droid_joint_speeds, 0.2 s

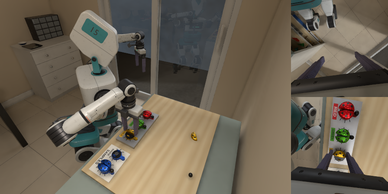R joints 71 139 -33 137 -46 107 -22, 120 -407 57, 0 0 -100, 56 -83 0, 55. L joints 126 40 -99 93 -62 103 -126, 440 200 89, 0 0 -100, 0 100 0, 128. Torso joints 103. Base. Camera -49 -956 672, 34 74 -58, 91 -42 -1

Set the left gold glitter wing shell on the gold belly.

[0.01, 0.00, -0.02, 0.01, -0.02, -0.01, 0.00, 0.65, 0.00, 0.00, 0.00, 0.00, 0.00, 0.00, 0.00, 0.00, -0.001, 0.000, 0.000, 0.00]
